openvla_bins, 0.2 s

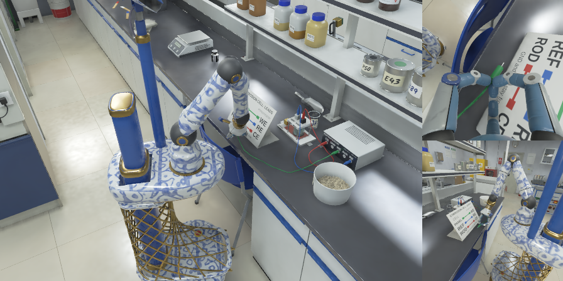R 127 -38 1884, -4 28 96, 79 -58 20, 3, tips 0 -12 131, 8 4 129, -6 6 132. Base. Camera 2022, -5 -78 -62

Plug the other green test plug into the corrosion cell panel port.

128 128 128 128 128 128 0 128 128 128 127 128 128 129 128 127 128 128 128
